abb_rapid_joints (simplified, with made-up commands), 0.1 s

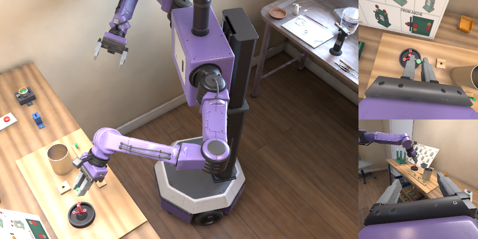R joints 109 73 68 140 40 -5 33, 412 -28 1109, 35 93 -7, 89 -30 35, 94. L joints 97 82 88 106 38 82 29, 578 473 1012, 58 27 -77, 40 -92 -2, 21. Torso joints 720. Base. Camera 420 1201 2181, -15 -62 -77, -97 22 1
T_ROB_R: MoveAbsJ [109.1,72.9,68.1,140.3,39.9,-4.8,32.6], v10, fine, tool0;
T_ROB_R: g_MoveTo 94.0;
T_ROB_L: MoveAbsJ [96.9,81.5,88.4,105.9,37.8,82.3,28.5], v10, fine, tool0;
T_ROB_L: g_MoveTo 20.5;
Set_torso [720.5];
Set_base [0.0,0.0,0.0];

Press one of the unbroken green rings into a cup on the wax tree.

T_ROB_R: MoveAbsJ [109.1,72.8,68.0,140.3,39.9,-4.9,32.6], v10, fine, tool0;
T_ROB_L: MoveAbsJ [95.7,79.0,87.6,96.7,40.9,75.9,25.7], v400, fine, tool0;
T_ROB_L: g_MoveTo 14.9;
